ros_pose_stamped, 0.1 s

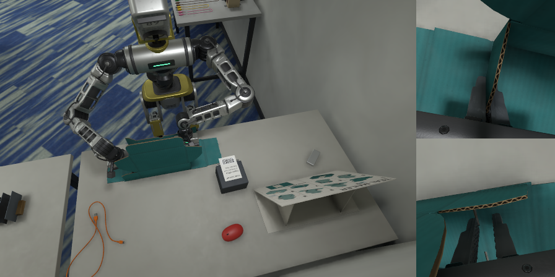R 442 -221 34, 8 31 -95, -3 -95 -31, 20. L 430 37 18, 35 -2 -93, -5 -100 0, 3. Base. Camera 943 13 979, -52 12 -84, 24 97 0
right_pose: {position: {x: 0.4422, y: -0.2215, z: 0.0341}, orientation: {x: -0.987, y: 0.019, z: -0.037, w: 0.156}}
right_gripper: {position: 0.0197}
left_pose: {position: {x: 0.4303, y: 0.0374, z: 0.0175}, orientation: {x: 0.983, y: -0.025, z: 0.181, w: 0.005}}
left_gripper: {position: 0.0027}
base: {forward: 0.0000, left: 0.0000, turn_left: 0.000}

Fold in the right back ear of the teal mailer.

right_pose: {position: {x: 0.4493, y: -0.2689, z: 0.0337}, orientation: {x: -0.977, y: 0.016, z: -0.012, w: 0.211}}
right_gripper: {position: 0.0000}
left_pose: {position: {x: 0.4291, y: 0.0404, z: 0.0056}, orientation: {x: 0.984, y: -0.025, z: 0.175, w: 0.003}}
left_gripper: {position: 0.0038}
base: {forward: -0.0001, left: 0.0000, turn_left: 0.000}
